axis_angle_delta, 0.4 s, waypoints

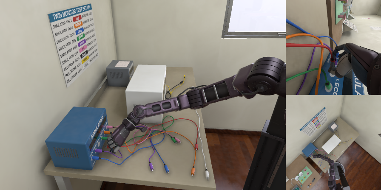R 347 -637 47, 40 -63 -67, 86 50 4, 2, tips 13 28 90, 20 47 92, 6 38 52, -9 37 47, -18 36 43. Base. Camera 735 -110 666, -67 -56 -49, -62 78 -4

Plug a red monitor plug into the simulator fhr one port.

position: 0.3 8.9 0.5; rotation: -0.84 0.54 -0.07 2.1; gripper: 0.0; thumb: 0.3 1.1 -0.5; index: -0.3 -1.1 -0.7; middle: 0.0 0.0 0.1; ring: 0.0 0.0 0.0; little: 0.0 0.0 0.0
base: 0.0 0.0 0.0
